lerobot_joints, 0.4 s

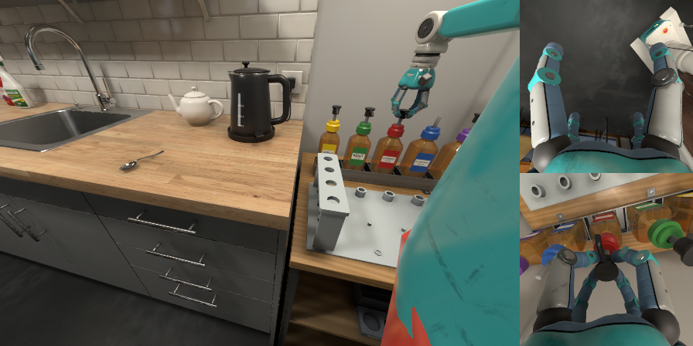R joints -15 84 12 54 87 -85 -13, 211 -809 253, 0 -1 -100, 88 -48 1, 22, tips 0 -18 121, 17 0 121, 0 18 121, -18 0 121. L joints 66 59 -60 89 -96 91 -48, 507 315 290, 0 0 -100, 0 -100 0, 126, tips 0 73 123, 73 0 123, 0 -73 123, -73 0 123. Torso joints 561. Base. Head -47 33. Camera 137 -65 415, 57 -61 -54, -73 -68 0
{"right_j1.pos": -14.7, "right_j2.pos": 84.5, "right_j3.pos": 12.0, "right_j4.pos": 54.0, "right_j5.pos": 87.0, "right_j6.pos": -84.7, "right_j7.pos": -12.6, "right_grip.pos": 18, "right_thumb_x.pos": 0.0, "right_thumb_y.pos": -17.9, "right_thumb_z.pos": 120.9, "right_index_x.pos": 17.4, "right_index_y.pos": 0.0, "right_index_z.pos": 121.4, "right_middle_x.pos": 0.0, "right_middle_y.pos": 17.8, "right_middle_z.pos": 121.4, "right_ring_x.pos": -17.7, "right_ring_y.pos": 0.0, "right_ring_z.pos": 121.5, "left_j1.pos": 65.9, "left_j2.pos": 59.0, "left_j3.pos": -59.6, "left_j4.pos": 88.9, "left_j5.pos": -95.5, "left_j6.pos": 91.3, "left_j7.pos": -48.1, "left_grip.pos": 100, "left_thumb_x.pos": 0.0, "left_thumb_y.pos": 72.7, "left_thumb_z.pos": 123.1, "left_index_x.pos": 72.8, "left_index_y.pos": 0.0, "left_index_z.pos": 123.1, "left_middle_x.pos": 0.0, "left_middle_y.pos": -72.8, "left_middle_z.pos": 123.1, "left_ring_x.pos": -72.8, "left_ring_y.pos": 0.0, "left_ring_z.pos": 123.1, "t1.pos": 560.9, "forward.pos": 0.0, "left.pos": 0.0, "turn_left.pos": 0.0, "pan.pos": -47.1, "tilt.pos": 33.0}

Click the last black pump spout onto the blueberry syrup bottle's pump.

{"right_j1.pos": -14.9, "right_j2.pos": 84.5, "right_j3.pos": 12.1, "right_j4.pos": 54.2, "right_j5.pos": 87.1, "right_j6.pos": -84.8, "right_j7.pos": -12.5, "right_grip.pos": 33, "right_thumb_x.pos": 0.0, "right_thumb_y.pos": -27.3, "right_thumb_z.pos": 122.3, "right_index_x.pos": 28.5, "right_index_y.pos": 0.0, "right_index_z.pos": 122.4, "right_middle_x.pos": 0.0, "right_middle_y.pos": 27.9, "right_middle_z.pos": 122.4, "right_ring_x.pos": -28.4, "right_ring_y.pos": 0.0, "right_ring_z.pos": 122.4, "left_j1.pos": 65.9, "left_j2.pos": 59.0, "left_j3.pos": -59.6, "left_j4.pos": 88.9, "left_j5.pos": -95.5, "left_j6.pos": 91.3, "left_j7.pos": -48.1, "left_grip.pos": 100, "left_thumb_x.pos": 0.0, "left_thumb_y.pos": 72.7, "left_thumb_z.pos": 123.1, "left_index_x.pos": 72.8, "left_index_y.pos": 0.0, "left_index_z.pos": 123.1, "left_middle_x.pos": 0.0, "left_middle_y.pos": -72.8, "left_middle_z.pos": 123.1, "left_ring_x.pos": -72.8, "left_ring_y.pos": 0.0, "left_ring_z.pos": 123.1, "t1.pos": 560.9, "forward.pos": 0.0, "left.pos": -0.1, "turn_left.pos": 0.0, "pan.pos": -47.0, "tilt.pos": 33.0}
